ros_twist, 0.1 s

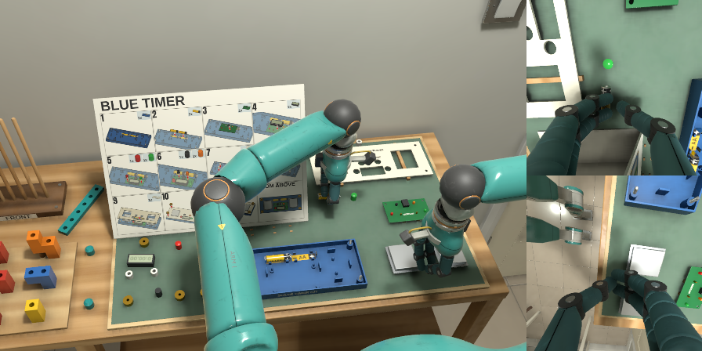R 359 -127 78, 1 0 -100, 98 19 1, 0, tips 0 -5 145, 12 4 146, -12 4 146. L 585 18 37, 2 0 -100, -100 9 -2, 4, tips 0 12 146, 12 -10 146, -12 -10 146. Base. Camera -186 261 985, 66 -8 -74, -11 -99 1

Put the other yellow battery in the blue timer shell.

right_twist: {linear: {x: 0.000, y: 0.000, z: 0.000}, angular: {x: 0.00, y: 0.00, z: 0.00}}
right_gripper: {position: 0.000}
right_thumb: {thumb_x: 0.000, thumb_y: 0.000, thumb_z: 0.000}
right_index: {index_x: 0.000, index_y: 0.000, index_z: 0.000}
right_middle: {middle_x: 0.000, middle_y: 0.000, middle_z: 0.000}
left_twist: {linear: {x: 0.022, y: -0.002, z: 0.050}, angular: {x: 0.00, y: 0.00, z: 0.00}}
left_gripper: {position: 0.023}
left_thumb: {thumb_x: 0.000, thumb_y: 0.000, thumb_z: 0.000}
left_index: {index_x: 0.000, index_y: -0.010, index_z: 0.000}
left_middle: {middle_x: 0.000, middle_y: -0.021, middle_z: 0.000}
cmd_vel: {linear: {x: 0.000, y: 0.000}, angular: {z: 0.00}}
